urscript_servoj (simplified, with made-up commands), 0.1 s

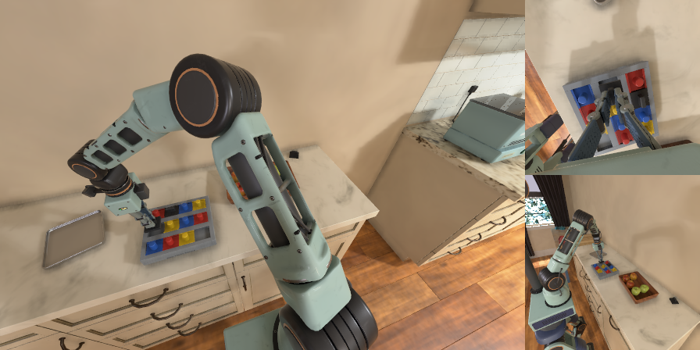R joints -16 38 37 93 -34 55 -25, 459 353 97, 13 0 -99, 99 1 13, 11. Torso joints 395. Base. Camera -1 110 637, 70 -22 -68, -30 -95 0
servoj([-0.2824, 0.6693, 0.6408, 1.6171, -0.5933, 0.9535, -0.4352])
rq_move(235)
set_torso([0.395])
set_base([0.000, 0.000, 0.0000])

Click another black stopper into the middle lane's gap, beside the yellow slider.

servoj([-0.2813, 0.6718, 0.6393, 1.6229, -0.5953, 0.9420, -0.4332])
rq_move(255)
